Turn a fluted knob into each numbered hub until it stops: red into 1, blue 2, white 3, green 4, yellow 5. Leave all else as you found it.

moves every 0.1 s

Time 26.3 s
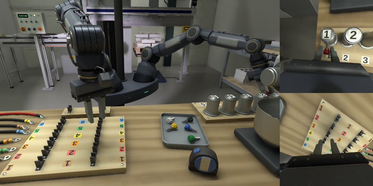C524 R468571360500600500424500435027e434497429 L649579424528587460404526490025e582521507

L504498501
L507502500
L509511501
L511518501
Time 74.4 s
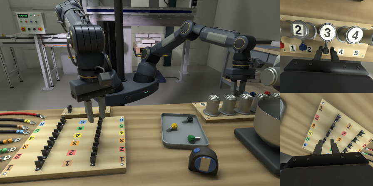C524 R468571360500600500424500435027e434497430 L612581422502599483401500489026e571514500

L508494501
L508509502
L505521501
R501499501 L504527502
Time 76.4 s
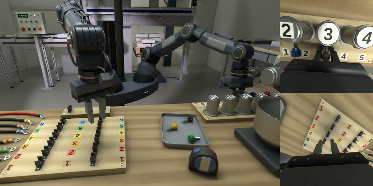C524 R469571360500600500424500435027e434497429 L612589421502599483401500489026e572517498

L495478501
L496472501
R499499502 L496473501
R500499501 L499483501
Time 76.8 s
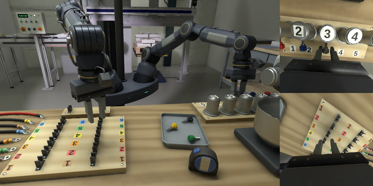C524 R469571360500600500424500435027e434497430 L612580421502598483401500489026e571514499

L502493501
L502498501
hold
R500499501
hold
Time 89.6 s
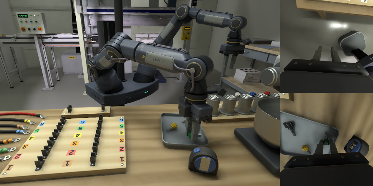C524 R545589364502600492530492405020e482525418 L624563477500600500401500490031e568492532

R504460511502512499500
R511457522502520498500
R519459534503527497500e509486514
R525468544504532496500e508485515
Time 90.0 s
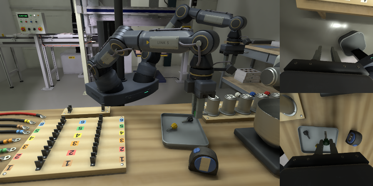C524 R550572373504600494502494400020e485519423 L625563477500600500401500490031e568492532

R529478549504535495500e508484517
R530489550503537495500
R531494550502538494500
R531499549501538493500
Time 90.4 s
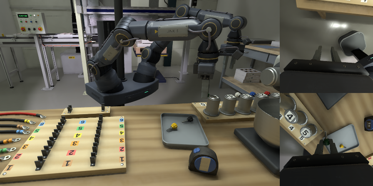C524 R564566394509599495449500414020e488511431 L625563477500600500401500490031e568492531

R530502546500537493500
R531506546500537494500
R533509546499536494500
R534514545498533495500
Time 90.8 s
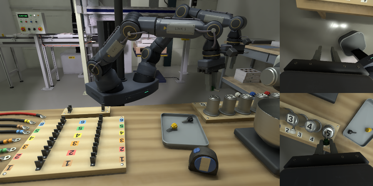C524 R578568414513598488412506454020e495507442 L625563477500600500401500490031e568492531

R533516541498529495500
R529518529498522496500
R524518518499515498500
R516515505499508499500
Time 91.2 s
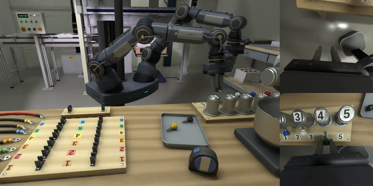C524 R592577428512597481401509487020e508514453 L625563477500600500401500490031e568492531

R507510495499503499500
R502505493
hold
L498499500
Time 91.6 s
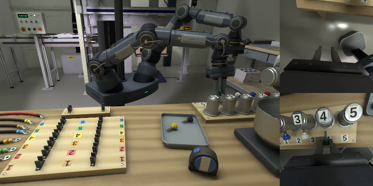C524 R594580426512597479401510489020e510518453 L625563477500600500401500490031e568492531

R498498501
R498498501501500499500
R498498501507499496500 L499499500
R498498501512498494500
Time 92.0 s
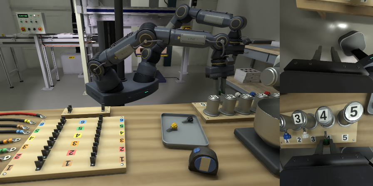C524 R595579427513597481401512489020e509517452 L625563477500600500401500490031e568492531

R498498500509499496500
hold
hold
R499500496501499500500
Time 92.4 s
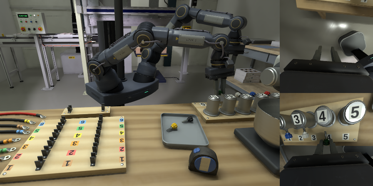C524 R594579427518598492402517489020e507516448 L625563477500600500401500490031e568492531

R499501492
R500501492
R500499495
R499499496
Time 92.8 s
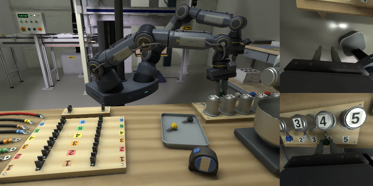C524 R595580424518598493402517489020e508519447 L625563477500600500401500490031e568492531

R498499497
R499499496
R499499496501500498500
R500500497501500492500
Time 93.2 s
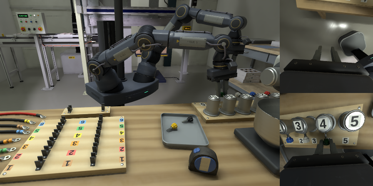C524 R595579422519598493402518489020e508519447 L625563477500600500401500490031e568492531

R500500498501500485500e473479481
R500499498502500482500
R500499498502500482500
R500499499502500482500
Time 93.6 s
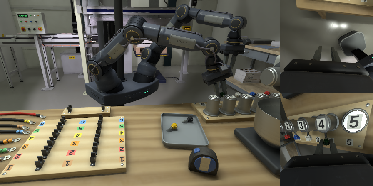C524 R595579422542591496410542490020e495510439 L624563477500600500401500490031e568492531

R500499499501500483500
R500499501500500489500
R499500503500500496500
hold
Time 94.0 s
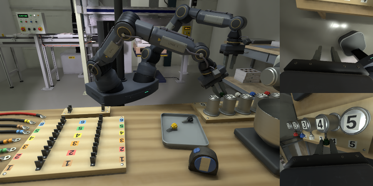C524 R595579422556583497418556490020e488507436 L625563477500600500401500490031e568492531

hold
R499500502
R499500501500500500510
R499500500500500500505
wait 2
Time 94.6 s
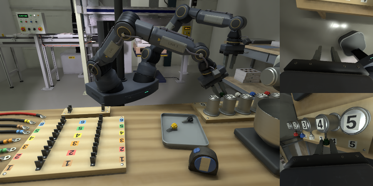C524 R595579422557582498418556490020e488507436 L625563477500600500401500490031e568492531

hold
hold
R498499501499500501500
R498499500497501507500
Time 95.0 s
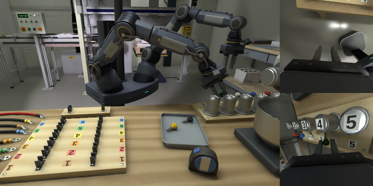C524 R595580422556583497418556490025e488507436 L625563477500600500401500490031e568492531

R499500499496502514500
R499500499495502517500
R499500499494502518500
R501498498494502518500
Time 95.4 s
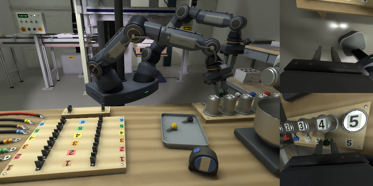C524 R595580422538592491408537489025e499511443 L625563477500600500401500490031e568492531

R503498498495501516500
R504506498497501510500
R506515499
R507522499
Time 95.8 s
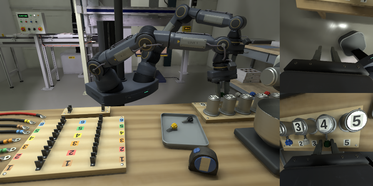C524 R596583421517597485402516490027e510521449 L624562477501600500401501490031e568492531

R506523499
R499515498
R491505498 L499499500
R489492498
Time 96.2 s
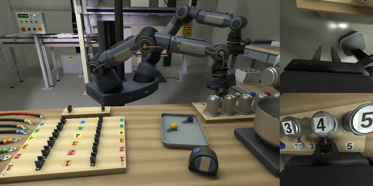C524 R596589421519597485402517490027e509520447 L625563477500600500401500489031e568492531

R491481499 L497498501500500500500
R491475499 L497498501
R492476500500500500500
R498484500 L497499499
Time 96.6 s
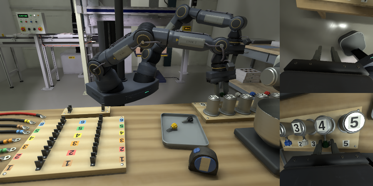C524 R595582421519597485402518490027e507517448 L625563477500600500401500489031e568492532

R506494501 L499499500
R508507501
R507518501 L500500501
R507523501
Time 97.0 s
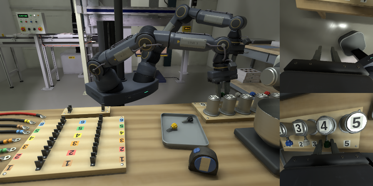C524 R596583421518597485402516490027e510521449 L624563477500600500401500490031e568492531

R505522501 L499499500
R498514500
R491505500
R489492499
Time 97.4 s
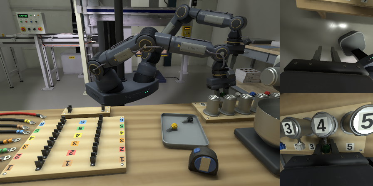C524 R596589421519597485402517489026e509521448 L625563477500600500401500489031e568492531

R491480499
R491476499 L498498501
R492476500
R498484500 L498499500
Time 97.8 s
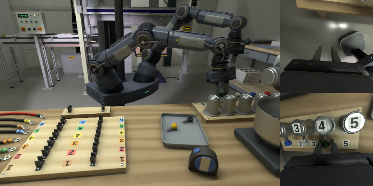C524 R595582420519597485402518490027e507517448 L625563477500600500401500489031e568492532

R506493501
R508507501
R506518501
R507523501
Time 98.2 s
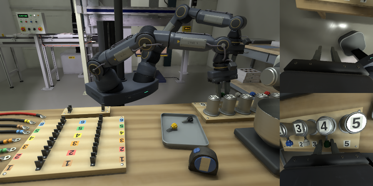C524 R596583420518597485402516490027e510521449 L624562477500600500401500490031e568492531

R505523501 L499500500
R498515500e497502492
R491505499
R489492499
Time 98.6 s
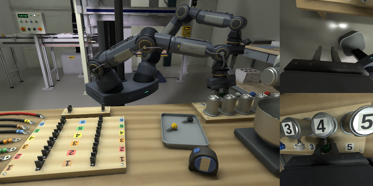C524 R596589420519597485402517489026e509521447 L625563477500600500401500489031e568492531

R491480499 L498498501
R491475499
R492476500
R498484500
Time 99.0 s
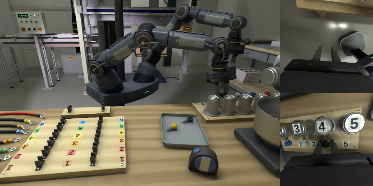C524 R595581420519597485402518490027e507517447 L625563477500600500401500489031e568492532

R506493501 L499499500
R508506501
R506518501
R507522501
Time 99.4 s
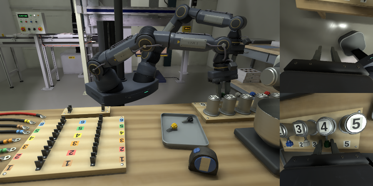C524 R596581420518597485402517490027e510521448 L624563477500600500401500490031e568492531

R505523501 L499500500
R498515500
R491505500
R489492499 L499498501
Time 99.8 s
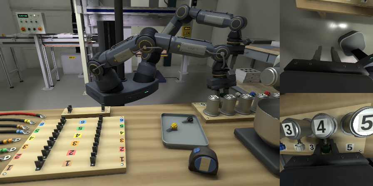C524 R596590420519597485402517489026e509521447 L625563477500600500401500489031e568492531

R491480499
R491475499
R491476500 L497498500
R495484500
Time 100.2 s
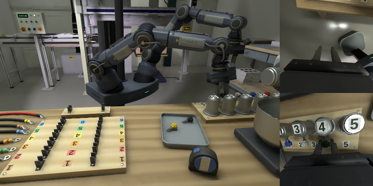C524 R595581420519597485402518490027e507517447 L625563477500600500401500489031e568492532

R500493501
hold
hold
R499499500 L499500500
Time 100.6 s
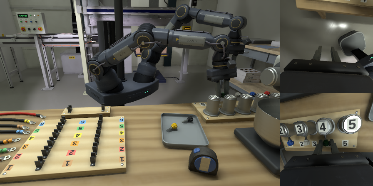C524 R595579420519597485402517490025e507518448 L624563477500600500401500490031e568492531

hold
hold
R502498500
R505499500
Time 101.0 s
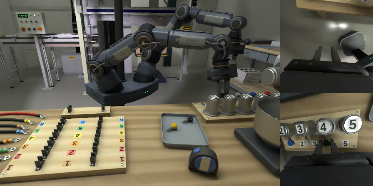C524 R595579420519597485402517490025e508519448 L625563477500600500401500489031e568492531

R505509501
R506518501 L499499500
R507523501
R506522501
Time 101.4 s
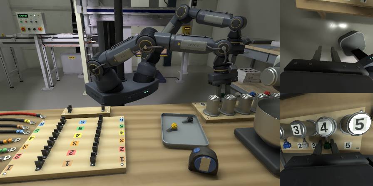C524 R597585420518597485402516490027e510523448 L624563477500600500401500489031e568492531

R498515500
R491505499
R489492499
R491480499
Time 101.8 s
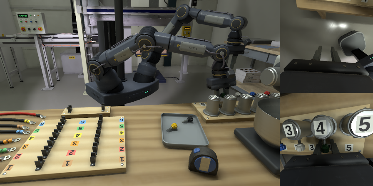C524 R596588420519597485402518489027e509520447 L625563477500600500401500489031e569492531

R490475499 L497498501
R492476500
R498484500 L498498500
R506493501
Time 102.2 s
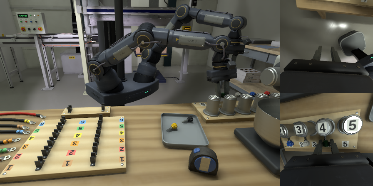C524 R595580419519597485402518490025e507518448 L625563477500600500401500490031e568492532

R508506501
R506518501
R507523501 L500500500
R505522501
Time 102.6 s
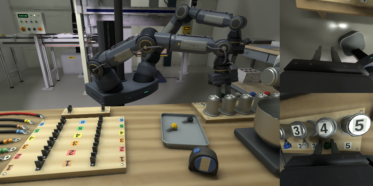C524 R597585419518597485402516490027e511523448 L624562477500600500401500489031e568492531

R498515500 L499500500
R491505500
R489492499
R491480499e492491496
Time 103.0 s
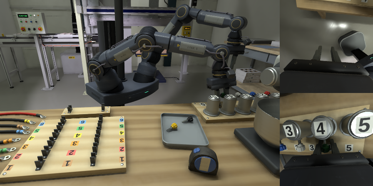C524 R596588419519597485402518489026e509520447 L625563477500600500401500489031e569492531

R490476499 L497498501
R492476500 L498498501
R499484500
R506493501
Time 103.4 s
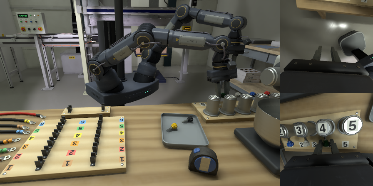C524 R595580419519597485402518490026e507518447 L625563477500600500401500490031e568492532

R508506501
R506518501 L499500500
R507524501
R505524502
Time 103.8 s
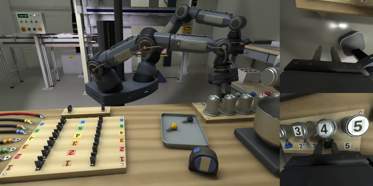C524 R596583419518597485402517490027e510523448 L624563477500600500401500489031e568492531

R500520502
R492508501
R489493499 L498498500
R490480499
